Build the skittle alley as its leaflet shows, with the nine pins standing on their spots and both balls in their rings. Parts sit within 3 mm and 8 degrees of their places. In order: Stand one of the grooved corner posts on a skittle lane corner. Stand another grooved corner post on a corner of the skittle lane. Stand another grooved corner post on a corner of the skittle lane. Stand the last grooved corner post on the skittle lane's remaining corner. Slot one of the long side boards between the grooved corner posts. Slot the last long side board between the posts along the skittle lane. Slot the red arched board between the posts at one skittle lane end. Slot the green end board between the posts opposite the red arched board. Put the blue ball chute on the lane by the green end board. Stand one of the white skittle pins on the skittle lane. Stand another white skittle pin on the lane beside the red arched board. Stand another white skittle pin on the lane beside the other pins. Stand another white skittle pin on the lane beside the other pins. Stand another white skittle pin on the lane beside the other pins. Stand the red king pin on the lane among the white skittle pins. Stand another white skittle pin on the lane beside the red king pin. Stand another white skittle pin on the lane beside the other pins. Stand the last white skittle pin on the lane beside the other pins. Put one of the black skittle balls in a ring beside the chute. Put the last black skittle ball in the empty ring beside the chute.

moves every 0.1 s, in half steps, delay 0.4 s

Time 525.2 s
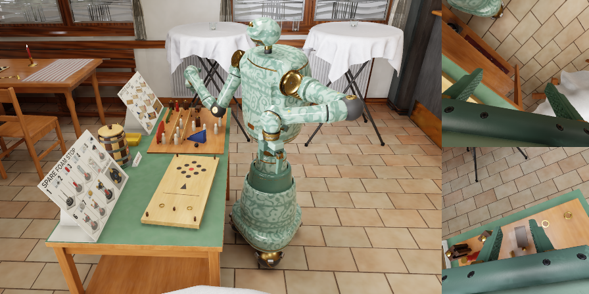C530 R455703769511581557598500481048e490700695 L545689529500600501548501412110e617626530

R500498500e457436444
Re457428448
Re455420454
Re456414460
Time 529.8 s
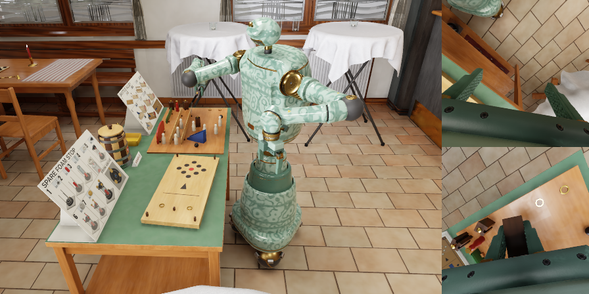C530 R458704766498598521594509468029e452646682 L545689528500600501548501412110e617626530

R509496491465510516500
R510496493465510516500
R508496494467510515500
R508496494467510515500
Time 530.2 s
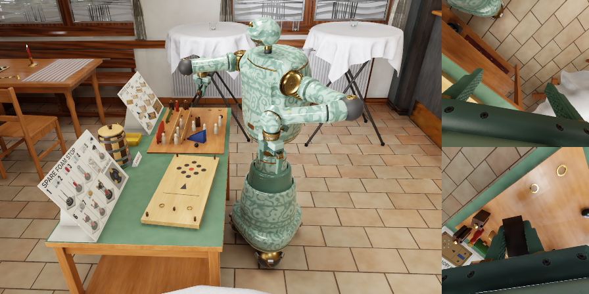C530 R460704764486599497591511459029e447634698 L545689528500600501548501412110e617626530

R508494494468508517500
R510494493468508517500
R510494493465510516500
R508494494465510516500
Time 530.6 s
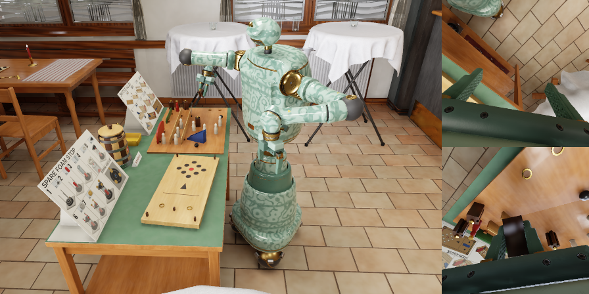C530 R462703762473593474586510449029e448626716 L545689528500600501548501412110e617626530

R508494494469508514500
R509494495472508515500
R507494496475508513500
R505494497482506509500
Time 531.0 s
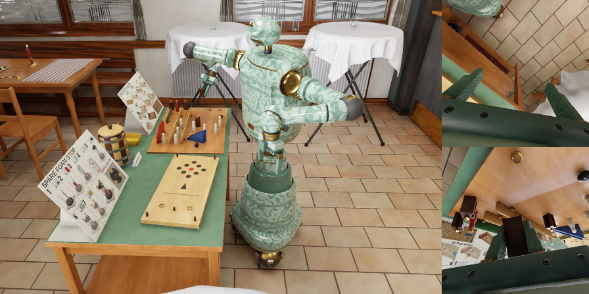C530 R464702760460579454581507441029e452621734 L545689528500600501548501412110e617626530

R502496499489502506500
hold
hold
hold
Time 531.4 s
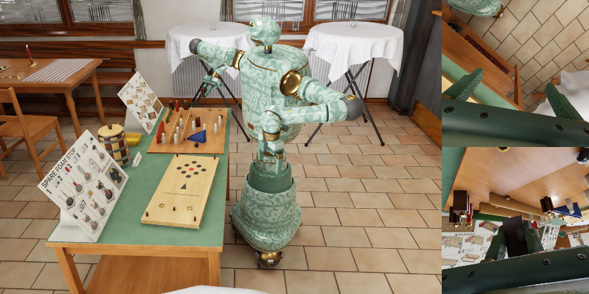C530 R465701759449563442576502435029e460620748 L545689528500600501548501412110e617626530

R502500499
R502510499
R500530500
R501556502
R501578502
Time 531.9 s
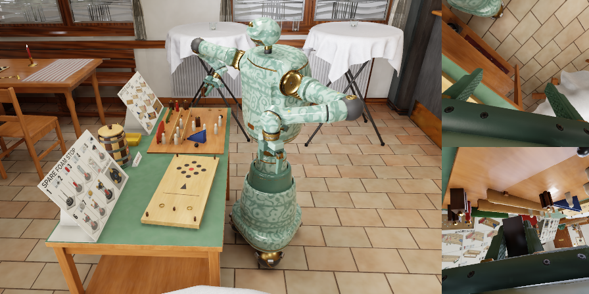C530 R465701759447559439576501434029e461620751 L545689528500600501548501412110e617626530

R501584502
R501580502
R501566502
R501550502
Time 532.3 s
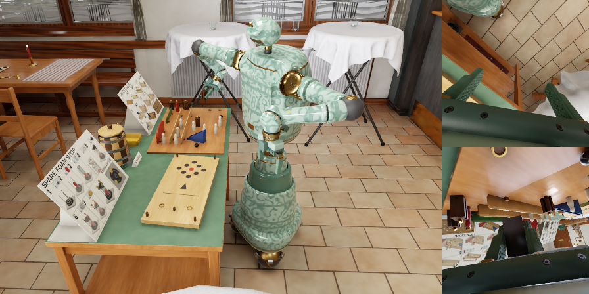C530 R465708759447558439576501435029e463624753 L545689528500600501548501412110e617626530

R500530500
hold
hold
hold
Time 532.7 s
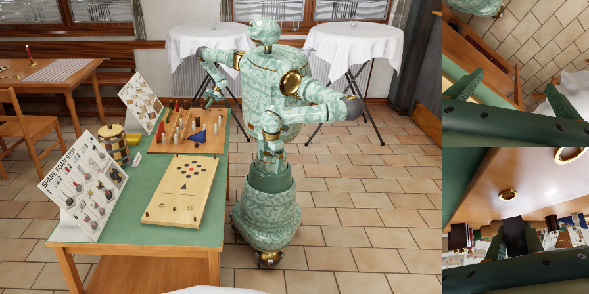C530 R465725759446558439576501434029e468635759 L545689528500600501548501412110e617626530

hold
R501500502
R501504502e515494515
R500508500e525488525
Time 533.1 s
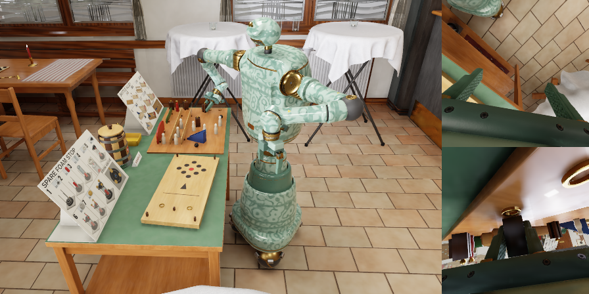C530 R465729759447559439576501434029e469637760 L545689528500600501548501412110e617626530

R502510499e528488528
R500500500e490506489
hold
hold
hold
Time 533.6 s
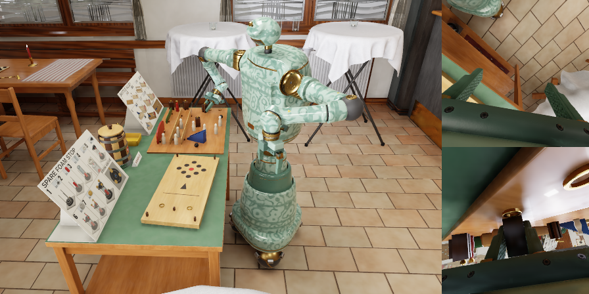C530 R465729759447558439576501435029e472635763 L545689528500600501548501412110e617626530

hold
hold
R500500500499500498523
hold
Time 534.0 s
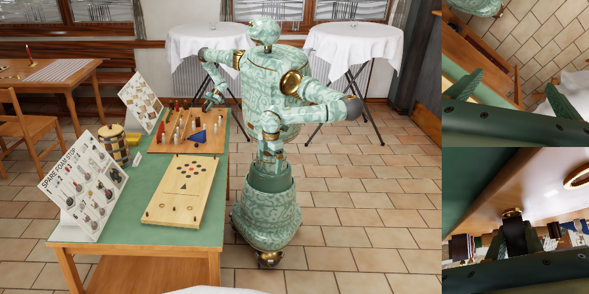C530 R465729759447559439576500435029e470636762 L545689528500600501548501412110e617626530

hold
hold
R507494505
R519482519
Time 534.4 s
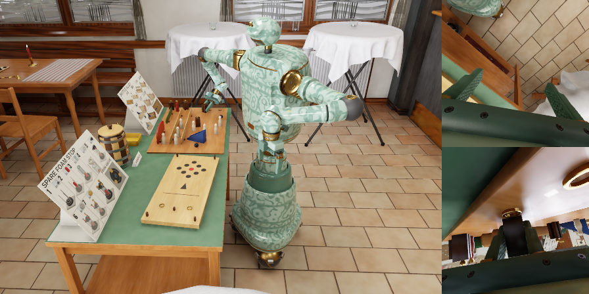C530 R465729759447559439576500435031e470636762 L545689528500600501548501412110e617626530

R528464528
R529440530
R520420521
R510404511
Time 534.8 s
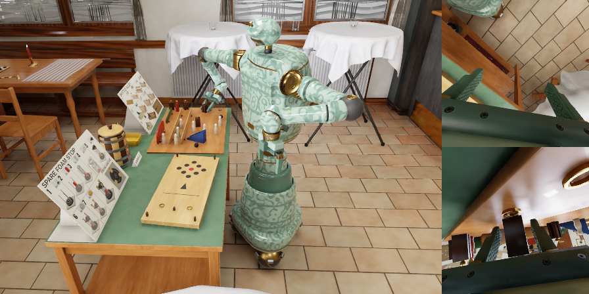C530 R466729759447559439576500435052e470636762 L545689528500600501548501412110e617626530

R503410501501500497500
R498432496507500492500
R495458494514500488500
R491484491520500483500
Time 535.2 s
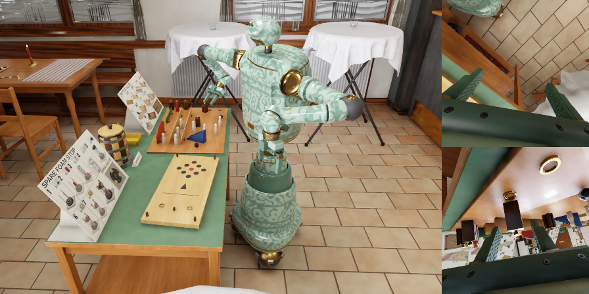C530 R471717765447560439576500434052e469631761 L545689529500600501548501412110e617626530

R491500491525500478500
R493506490526500477500
R494506489526500477500
R494504492528500476500
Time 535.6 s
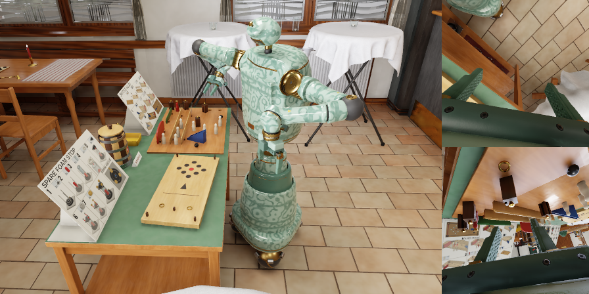C530 R471702765451567444575499434052e462622751 L545689528500600501548501412110e617626530

R495504494528498476500
R494504492526500477500
R494502492527500474500
R495502494527500474500
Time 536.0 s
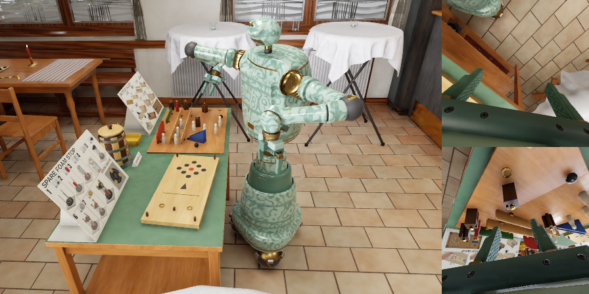C530 R469703763464584459575500434052e452623734 L545689528500600501548501412110e617626530

R495502494526500477500
R495502494524500481500
R495500496520500483500
R496500497515500485500
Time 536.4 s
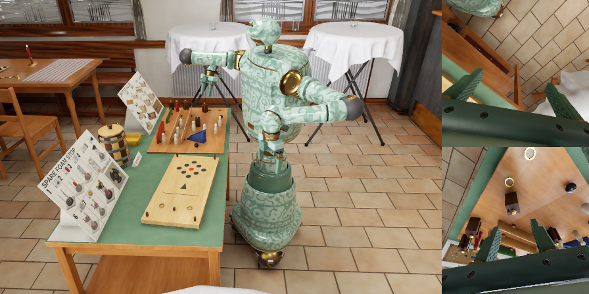C530 R468703761481596478575500434052e447627713 L545689528500600501548501412110e617626530

R499500498510500493500
hold
hold
hold
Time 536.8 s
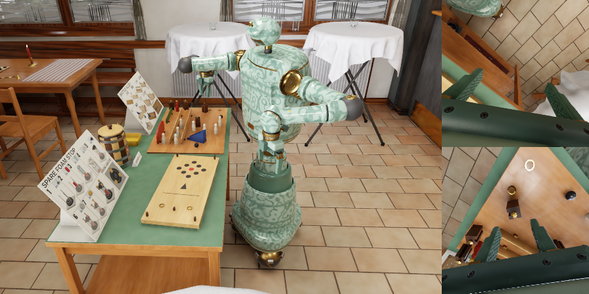C530 R467704760496600496575500434052e448634695 L545689528500600501548501412110e617626530

hold
R500526500499498498496
R500554500
R501576502
